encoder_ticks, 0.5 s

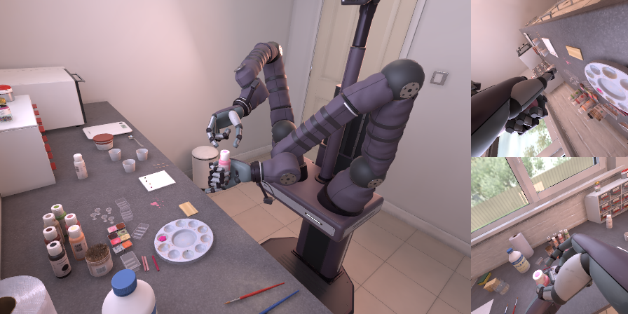R joints -46 -15 -20 128 103 -22 -49, 496 -42 268, 47 72 -51, 84 -55 0, 23, tips 15 14 140, 15 69 141, 6 35 80, -9 32 70, -22 32 63. L joints -27 17 4 138 -4 -44 -109, 594 -13 163, 100 -2 -8, 3 99 14, 0, tips 73 -108 89, 22 -29 65, 6 -26 56, -11 -23 54, -26 -29 68. Torso joints 478. Camera 910 514 594, -56 -68 -47, -79 61 5
1522,1873,1824,3500,3214,1801,1486,23,15,14,140,15,69,141,6,35,80,-9,32,70,-22,32,63,1739,2242,2088,3614,2000,1544,803,0,73,-108,89,22,-29,65,6,-26,56,-11,-23,54,-26,-29,68,478

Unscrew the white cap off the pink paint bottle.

1518,1986,2031,3477,3114,1412,1863,23,14,14,139,15,69,141,7,35,80,-9,32,70,-22,32,63,1738,2242,2088,3614,2000,1546,804,0,71,-109,89,22,-33,60,5,-31,56,-11,-26,50,-26,-30,65,478
